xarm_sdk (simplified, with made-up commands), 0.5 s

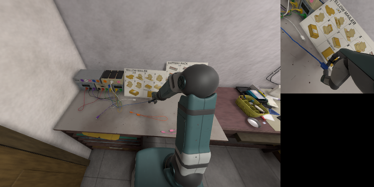R 549 72 83, 1 -5 -100, 98 19 0, 4, tips 17 33 107, 19 60 108, 6 45 63. Base. Camera 19 176 757, 68 3 -74, 4 -100 0
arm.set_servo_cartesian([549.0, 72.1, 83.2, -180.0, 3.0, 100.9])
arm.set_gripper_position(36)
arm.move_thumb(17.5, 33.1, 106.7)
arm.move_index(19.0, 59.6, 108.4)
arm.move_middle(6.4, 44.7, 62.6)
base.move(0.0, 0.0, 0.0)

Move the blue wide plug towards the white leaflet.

arm.set_servo_cartesian([546.1, 52.8, -1.0, -180.2, 3.0, 98.8])
arm.set_gripper_position(0)
arm.move_thumb(19.5, 50.1, 96.7)
arm.move_index(21.4, 42.0, 97.4)
arm.move_middle(6.5, 44.5, 63.1)
